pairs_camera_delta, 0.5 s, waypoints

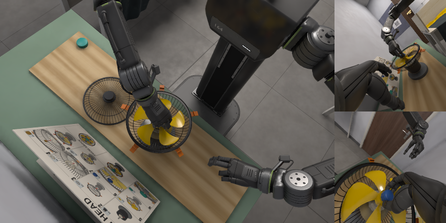R -25 26 829, -12 36 92, 74 66 -16, 21, tips 12 22 104, 22 56 105, 6 57 105, -8 34 51, -17 33 46. L 162 165 748, -46 21 86, 82 49 31, 70, tips 13 2 105, 20 -80 105, 5 -80 106, -8 -34 55, -18 -33 50. Base. Camera 947, 10 -38 -92

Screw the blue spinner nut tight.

R: position x=+1 y=+0 z=+0 rotation rx=-4.0 ry=+13.5 rz=+30.9 grip=-14 thumb thumb_x=+5 thumb_y=+30 thumb_z=-12 index index_x=-3 index_y=-16 index_z=-5 middle middle_x=-1 middle_y=-14 middle_z=-6 ring ring_x=+0 ring_y=+0 ring_z=-2 little little_x=+0 little_y=+1 little_z=-2 | L: position x=+0 y=+1 z=+0 rotation rx=+0.0 ry=+0.1 rz=+0.0 grip=-1 thumb thumb_x=+0 thumb_y=+0 thumb_z=+0 index index_x=+0 index_y=+0 index_z=+0 middle middle_x=+0 middle_y=+0 middle_z=+0 ring ring_x=+0 ring_y=+0 ring_z=+0 little little_x=+0 little_y=+0 little_z=-1 | base forward=+1 left=+1 turn_left=+0.0
